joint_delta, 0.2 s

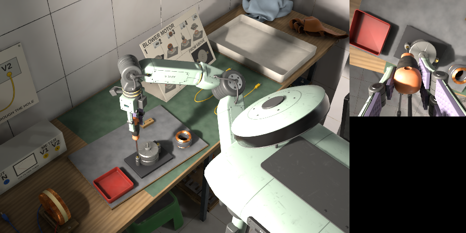R joints 44 120 -64 98 -55 108 43, 628 111 1109, 0 0 -100, 40 -91 0, 31. Torso joints 613. Base. Camera -247 676 2148, 54 -47 -70, -65 -76 0

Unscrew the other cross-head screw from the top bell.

R504512491499509490798491
